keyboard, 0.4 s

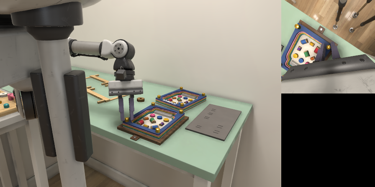R -42 326 655, 7 92 -38, -98 0 -18, 20. Base. Camera 371, 0 35 94, 100 -1 0

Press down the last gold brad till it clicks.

> r2 x13
